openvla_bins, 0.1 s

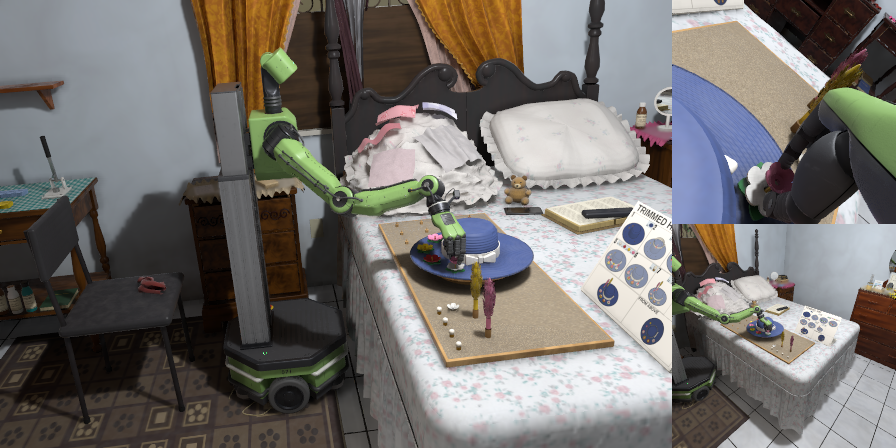R 353 101 1757, 11 94 32, 31 27 -91, 14, tips 15 25 124, 15 66 125, 6 43 71, -10 40 63. Base. Camera 872, -7 -93 -36

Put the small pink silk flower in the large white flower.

128 128 128 128 128 128 1 128 128 128 128 128 128 128 128 128 128 128 128 128 128 128
